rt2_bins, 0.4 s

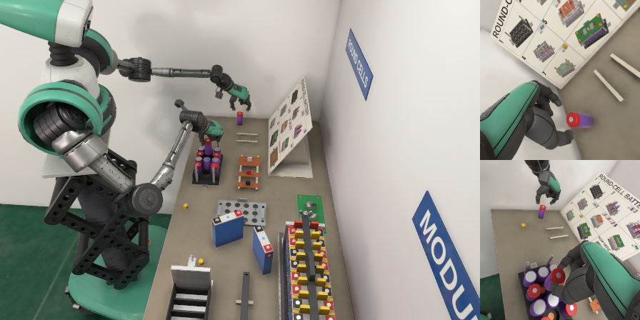R 424 59 943, -12 22 -97, 87 49 0, 13, tips 15 28 124, 15 67 125, 6 44 63, -10 43 56, -22 42 51. L 616 345 892, 7 25 -97, -97 26 -1, 32, tips 15 -14 125, 15 -79 126, 6 -43 74, -10 -40 66, -21 -39 59. Base. Camera 322 -1040 1785, 16 74 -65, 98 -20 1

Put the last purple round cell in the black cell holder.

0 127 129 113 129 129 128 255 128 128 128 128 128 128 128 128 128 128 128 128 128 128 128 126 129 109 128 128 126 201 128 124 128 128 134 128 128 128 128 128 128 128 128 128 128 128 128 128
